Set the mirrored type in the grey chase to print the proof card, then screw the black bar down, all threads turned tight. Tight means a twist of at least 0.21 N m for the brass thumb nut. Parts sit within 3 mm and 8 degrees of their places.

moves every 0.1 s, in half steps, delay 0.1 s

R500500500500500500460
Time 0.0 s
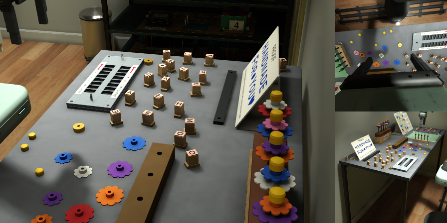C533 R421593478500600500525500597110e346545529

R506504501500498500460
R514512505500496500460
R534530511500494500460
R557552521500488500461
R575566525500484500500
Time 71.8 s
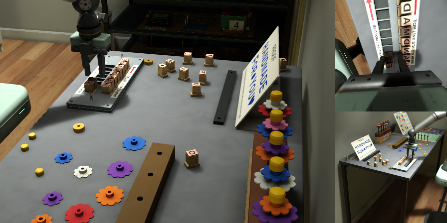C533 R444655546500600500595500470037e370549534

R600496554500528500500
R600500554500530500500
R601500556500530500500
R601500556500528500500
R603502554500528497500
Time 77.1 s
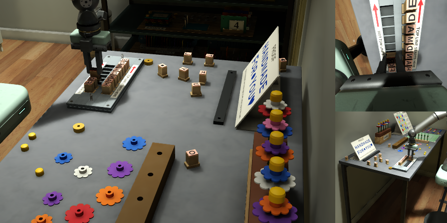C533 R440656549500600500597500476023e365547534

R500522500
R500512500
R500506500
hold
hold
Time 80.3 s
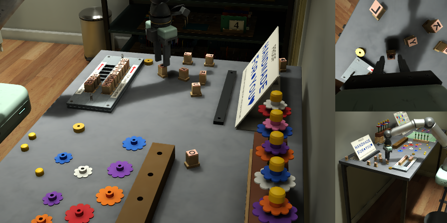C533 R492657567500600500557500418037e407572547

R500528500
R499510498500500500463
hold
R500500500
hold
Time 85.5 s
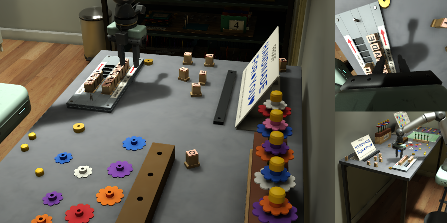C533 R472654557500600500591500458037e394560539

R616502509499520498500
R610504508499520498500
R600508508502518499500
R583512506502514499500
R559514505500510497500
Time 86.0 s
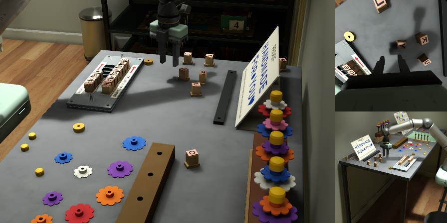C533 R502655559499600500581501442037e417581543

R534512504500506497500
R514506502
R506502501
hold
hold
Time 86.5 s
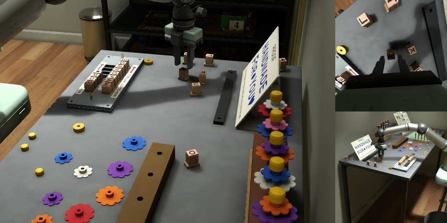C533 R509657560500600500579500439037e420586544

hold
R500520500
R500538500
R500530500
R500508500500500500463
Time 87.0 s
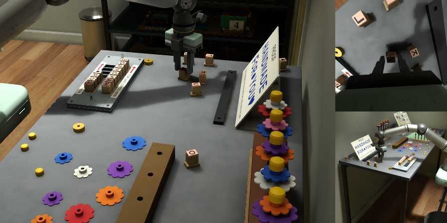C533 R509662560500600500579500439037e421587544

hold
hold
hold
R500498500
R500484500
R497466500e495492494
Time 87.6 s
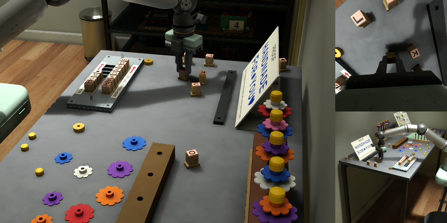C533 R509661560500600500579500439023e421587544

R487450500e485478491
R474442500500496500500
R443448501500490500500
R412462500500484500500
R394476501498480501500
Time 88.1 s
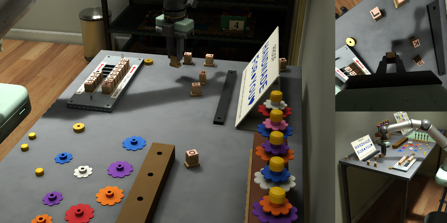C533 R499649560500600500582500443023e414578543

R389490500498480501500
R387498501501480502500
R386498500501480502500
R389500500498480501500
R390502502498480501500
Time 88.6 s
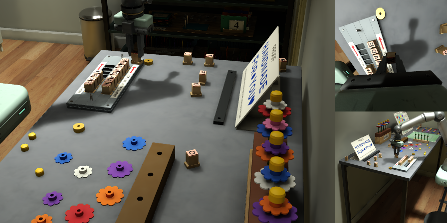C533 R468647560501600500592499460023e389557539

R396504502501482502500
R409508500501484502500
R432510500500488503500
R456510502498492501500
R478508502
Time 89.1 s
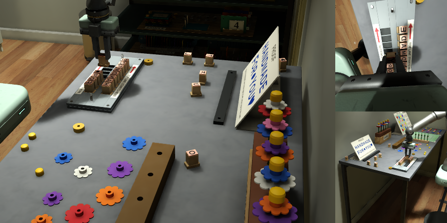C533 R444649560500600500597500475023e367548537

R493504501
R500500500501500502500
R500500500
hold
hold
R500518500
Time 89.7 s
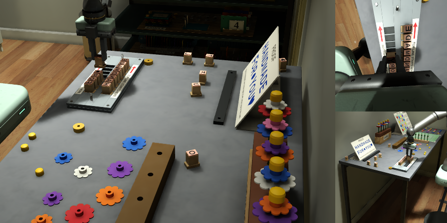C533 R442649561500600500597500475023e366548537

R501534502
R501538502
R500534500
R500528500
R500522500
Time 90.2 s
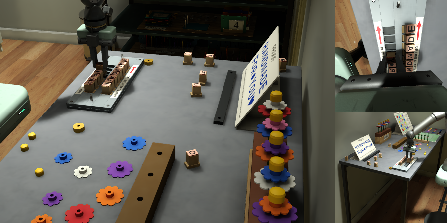C533 R443657561500600500597500475023e370549537

R500514500
R500506500
hold
hold
R500502500500500500514
hold
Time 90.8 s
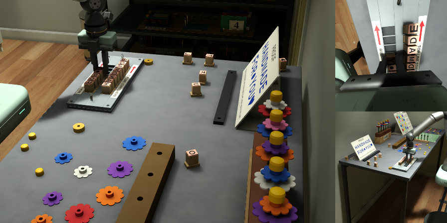C533 R443660561500600500597500475023e372550538

hold
hold
R500492500
R500478500
R504472495
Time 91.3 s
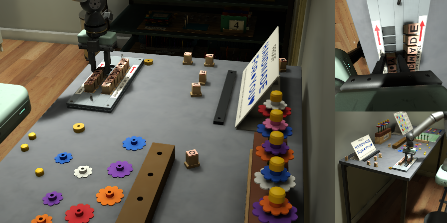C533 R443659561500600500597500475037e371549538

R509478485499498498500
R525486460499494498500
R543488429499488498500
R557492407498484497500
R563496398498484497500
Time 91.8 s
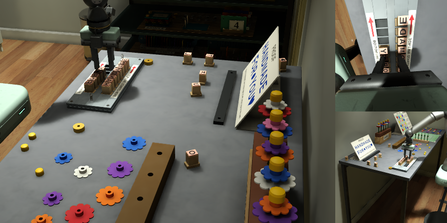C533 R450654549501600499598499482037e373550534

R563498395498484497500
R565500391498484497500
R565500394496484495500
R565500394496484495500e545522457
R565502394496484495500
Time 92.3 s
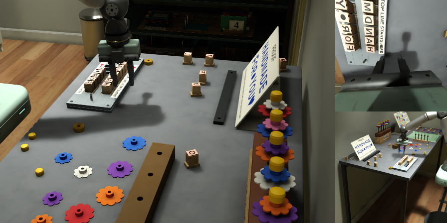C533 R466654523504600498600496496037e383554528

R566502393496484495500
R566500396496482495500
R565500394496482495500
R565500394496484495500
R566500396496484495500
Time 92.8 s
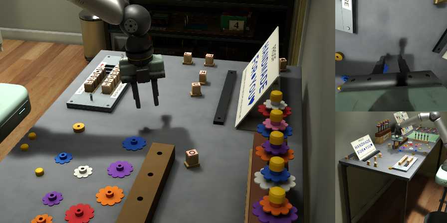C533 R486654490509600496599492514037e399566512

R565500394496484495500
R565500394495484496500
R563504398495484496500
R559508406496486498500
R548512422498490497500
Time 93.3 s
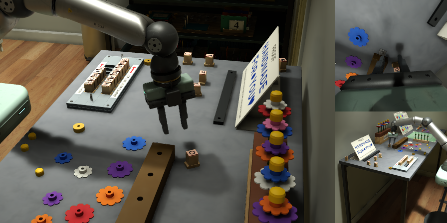C533 R502654464512599494595490528037e411582500

R534514446498492497500
R520510470498494497500
R509506488
R503502498
hold
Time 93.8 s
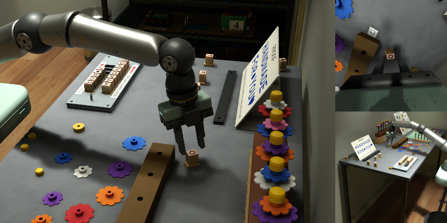C533 R510657451514599494593489535037e419599493

hold
R500500500
hold
hold
R500520500
R498536501
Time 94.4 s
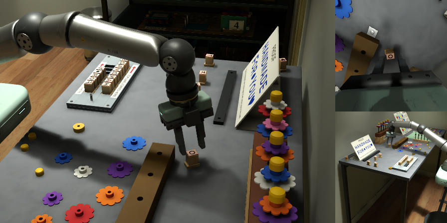C533 R510659451514599493593489535037e419599493

R500528500
R500510500500500500463
hold
hold
hold
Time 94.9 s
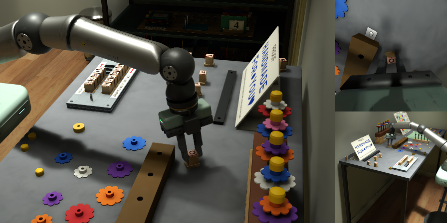C533 R510662451514599493593489535023e419599493

R500498500
R500484500
R498468501
R495450509
R488444524500504500500
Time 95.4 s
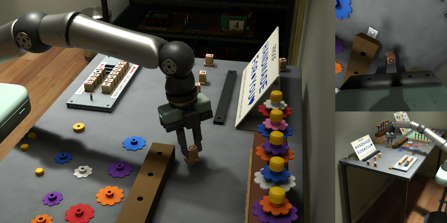C533 R509656452514599494593489535023e419597493

R470448553500508503500
R454460578501512504500
R447476594500514503500
R443490600501514504500
R442496601501516504500
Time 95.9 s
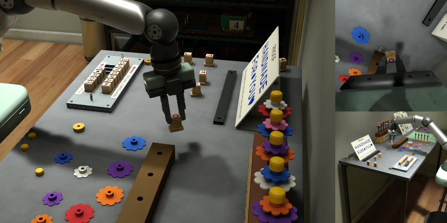C533 R499647470512599492596491526023e409578504

R440500599501516504500
R442500601501514504500e449450545
R443500603502514503500
R443500600502516503500
R442500601501516504500
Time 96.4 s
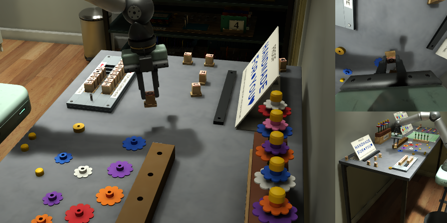C533 R483647498508599491599493511023e395562518

R442500601501514504500
R443500600500514503500
R443500600500516503500
R443500600501516504500
R443500600501516504500
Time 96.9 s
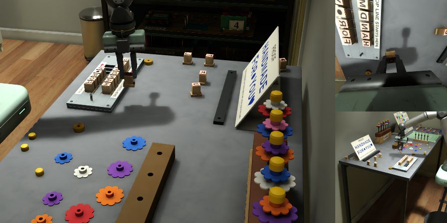C533 R465647529503599490600496495023e380553531

R443500600498514504500
R442500601498514504500
R443500600500516503500
R448504593500514503500
R454508584501512504500
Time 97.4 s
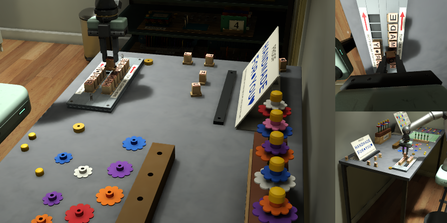C533 R450647556499599489598499481023e372550538

R465510560500510503500
R477510538501506502500
R489508521
R498504507
hold
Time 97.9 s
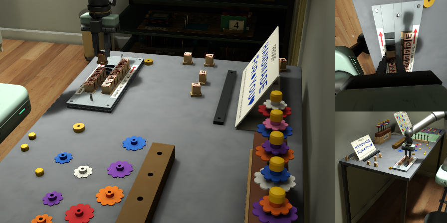C533 R444649566497599489597500476023e372550541

R500500500
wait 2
R500518500498500491500
R500534500496500485500
R500536500496500488500
R502534499
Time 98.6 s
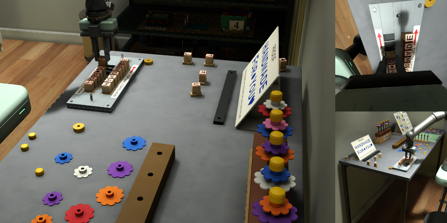C533 R444655566504599487597493476023e371550541

R500530500
R500522500
R500514500
R500506500
hold
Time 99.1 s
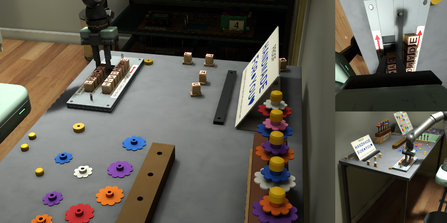C533 R444660566505599487597492476023e374551542

hold
R500504500501500502513
hold
hold
hold
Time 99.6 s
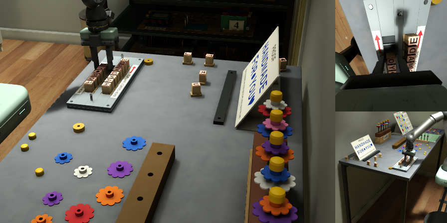C533 R444661566505599488597493476036e374551542

R500490500
R500478500
R506472498
R515478493500498500500
R538486483501494502500
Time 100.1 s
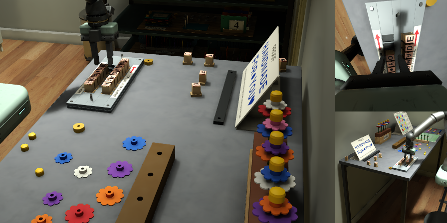C533 R446656566505599488597493476036e372550541

R570490469502490503500
R592494459502488503500
R600496456505488504500
R603498453505486504500
R604500452504486502500
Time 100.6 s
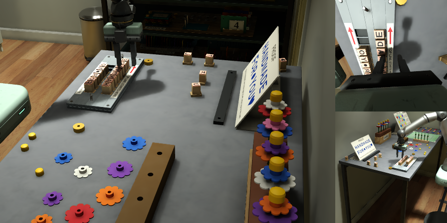C533 R470654555502600492599497487036e389557539

R604500455506486501500
R604500455506486501500e579554472
R604502455504486502500
R604502455504486502500
R600502456506486501500
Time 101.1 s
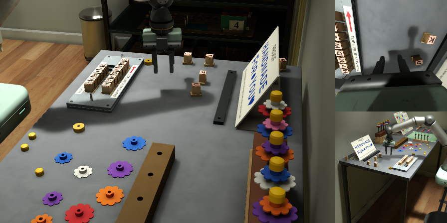C533 R499654542500600497600500501036e411574533

R594508458504488499500
R577512466504490499500
R552514480503492500500
R530510487
R515506496
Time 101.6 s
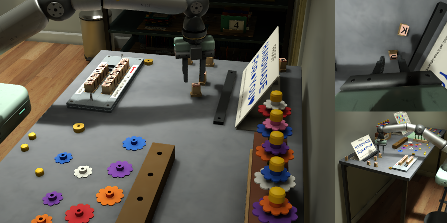C533 R516657534499600500600501509036e426594530

hold
R500500500
hold
hold
hold
R500520500
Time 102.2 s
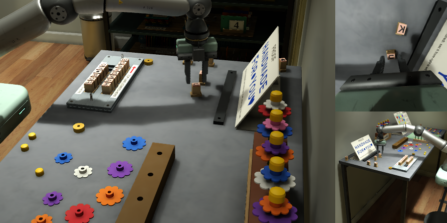C533 R517657534500600500600500509036e427595530

R500536500500498500500
R500528500
R500510500500500500464
hold
hold
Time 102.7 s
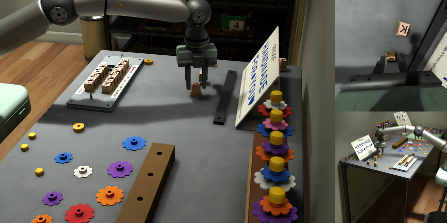C533 R517662534500600500600500510023e427596529

hold
R500498500
R500484500
R498466501
R489450506
R474444512500504500500
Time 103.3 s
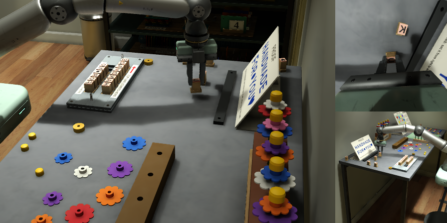C533 R516658534500600500600500510023e427595530

R446448529500508500500
R422460543500510500500
R404476552500512500500
R399490553500514500500e417416511
R398496554501516502500e422430510
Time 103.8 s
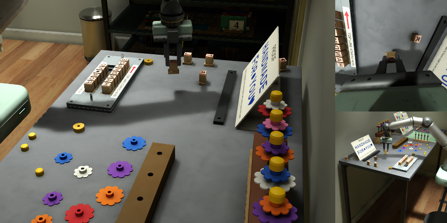C533 R495647546501600500600499499023e406569533

R398498554501514502500
R397500557500514503500
R398502554500514503500
R399502553500514500500
R399500553500514500500
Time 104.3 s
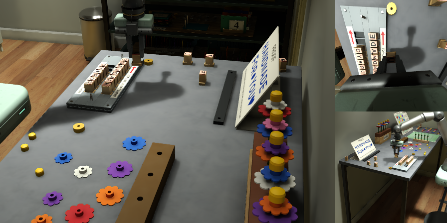C533 R466647561501600500599499485023e385555538

R405502551501514502500
R417508547501512502500
R437510533500508500500
R459510522498506501500
R480508510
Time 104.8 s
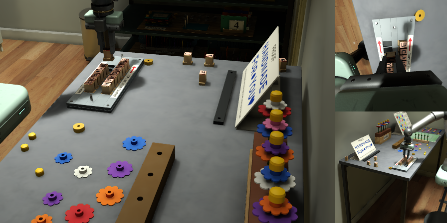C533 R446649572501600500597499476023e372550540

R495504504
hold
hold
R500500500
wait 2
R500518500
R500534500
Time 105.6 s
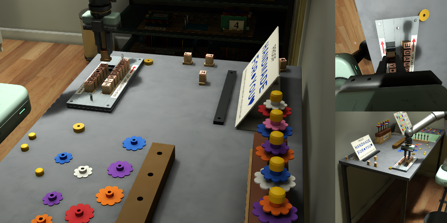C533 R446650572500600500597500475023e372550540

R500538500
R500534500
R500528500
R500522500
R500514500
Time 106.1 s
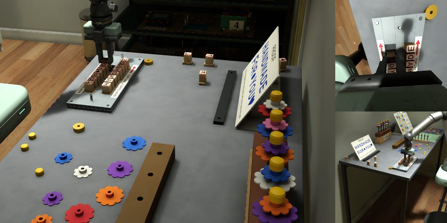C533 R446658572500600500597500475023e376551541

R500508500
hold
hold
R500504500500500500514
hold
hold
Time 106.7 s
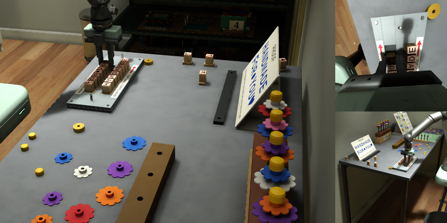C533 R446661572500600500597500475037e377552541

R500498500
R500490500
R500478500
R503462498499494498500
R509448493498484497500
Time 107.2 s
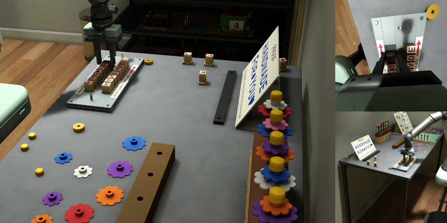C533 R445658572500600500597500475037e376551541

R525448480494464492500
R545458467489436489500
R558472457480414488500
R564484453475404487500
R566494451470402488509
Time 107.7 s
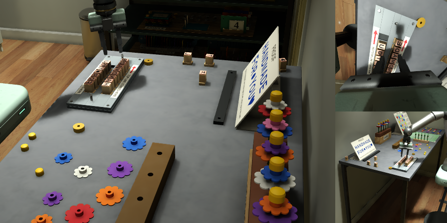C533 R455646566510599493597492522037e373550539

R569498452467402490500
R569500452462402494500
R568500450458404497500
R568500450454408500500
R566498451450410501500e529510485
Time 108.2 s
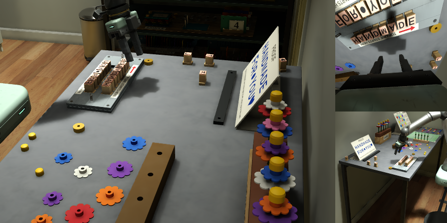C533 R475645551532592478530512595046e380553536

R566500451447410503500
R568500450442412507500
R566500451439416509500
R566498451436420512500
R568498450433422514500
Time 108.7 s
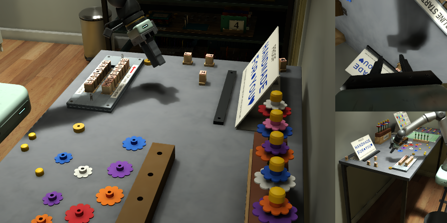C533 R494645537550579466453558567046e389557533

R566498451430426514500
R566500451427430516500
R566498451423434519500
R566500451420438521500
R566498451419442522500
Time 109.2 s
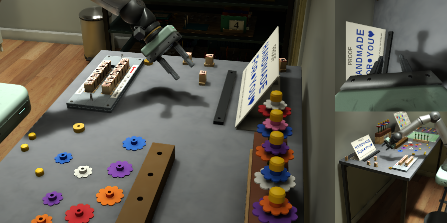C533 R513645523565561456425562476046e399563532

R564502455420446524500
R558508457423454524500
R547510466436466519500
R534514476454476513500
R519512485472486506500
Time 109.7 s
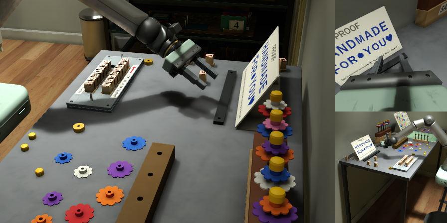C533 R528647512574544449441508420046e410572533

R508508494
R502502499
R499500498500500500500
hold
hold
